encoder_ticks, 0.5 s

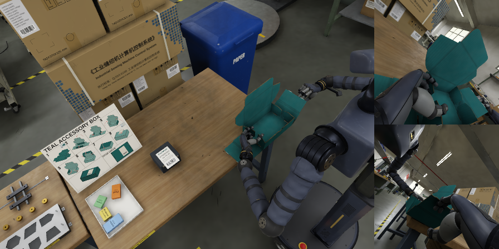R joints 6 53 -29 83 -24 73 65, 402 -215 857, 11 85 -52, 7 52 85, 47, tips 15 16 124, 23 78 125, 6 78 125, -10 40 66, -21 39 60. L joints -13 43 -20 109 134 -24 -18, 415 124 872, 3 -99 -13, -100 -3 0, 33, tips 20 -14 125, 16 -79 126, 7 -44 73, -9 -40 65, -21 -40 58. Torso joints 701. Base. Camera -107 773 2047, 55 -28 -79, -60 -79 -14
2111,2648,1714,2997,1772,2882,2793,47,15,16,124,23,78,125,6,78,125,-10,40,66,-21,39,60,1902,2541,1818,3283,3575,1777,1840,33,20,-14,125,16,-79,126,7,-44,73,-9,-40,65,-21,-40,58,701,0,0,2048

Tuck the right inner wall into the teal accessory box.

2225,2632,1648,3105,1710,2802,2925,48,15,16,124,23,78,125,6,79,125,-10,40,66,-21,39,60,1902,2538,1819,3275,3575,1772,1836,36,15,-12,125,15,-82,126,7,-44,72,-10,-40,65,-21,-40,57,701,0,0,2048
